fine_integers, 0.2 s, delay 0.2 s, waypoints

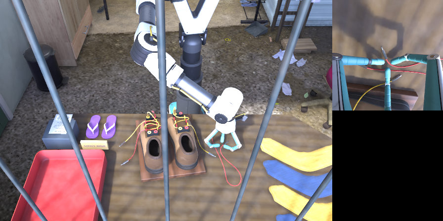R 566 20 791, 0 0 -100, 94 -34 0, 19, tips 0 -16 168, 14 8 167, -14 8 167. Base. Camera 1298 -304 1835, -69 8 -72, 14 99 -2
56615,2011,79063,25688,18080,-43,1874,0,-1596,16783,1367,763,16742,-1363,778,16740,0,0,0

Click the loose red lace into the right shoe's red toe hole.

56610,2016,77851,25719,18008,22,1875,0,-1595,16789,1337,825,16746,-1334,836,16748,4,-1,4
